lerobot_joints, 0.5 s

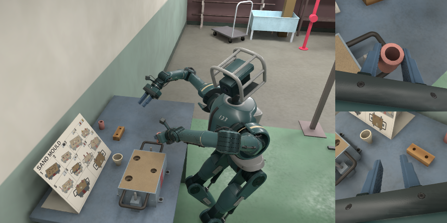R joints 91 89 -70 127 -93 54 20, 461 -299 236, 75 33 -57, 40 -91 0, 31. L joints 131 28 -128 119 -60 8 -3, 425 -48 177, 25 -77 -58, -95 -31 1, 34. Torso joints 332. Base. Camera 707 1007 1067, -25 -79 -56, -96 29 1
{"right_j1.pos": 90.9, "right_j2.pos": 88.8, "right_j3.pos": -69.5, "right_j4.pos": 127.1, "right_j5.pos": -93.2, "right_j6.pos": 54.0, "right_j7.pos": 19.7, "right_grip.pos": 28, "left_j1.pos": 130.9, "left_j2.pos": 28.2, "left_j3.pos": -127.8, "left_j4.pos": 118.6, "left_j5.pos": -59.9, "left_j6.pos": 7.8, "left_j7.pos": -2.9, "left_grip.pos": 31, "t1.pos": 331.7, "forward.pos": 0.0, "left.pos": 0.0, "turn_left.pos": 0.0}

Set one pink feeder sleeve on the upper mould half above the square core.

{"right_j1.pos": 90.9, "right_j2.pos": 88.8, "right_j3.pos": -69.5, "right_j4.pos": 127.1, "right_j5.pos": -93.2, "right_j6.pos": 54.1, "right_j7.pos": 19.7, "right_grip.pos": 28, "left_j1.pos": 136.3, "left_j2.pos": 19.5, "left_j3.pos": -142.6, "left_j4.pos": 105.8, "left_j5.pos": -54.9, "left_j6.pos": 1.0, "left_j7.pos": 6.7, "left_grip.pos": 22, "t1.pos": 331.7, "forward.pos": 0.1, "left.pos": 0.0, "turn_left.pos": 0.0}
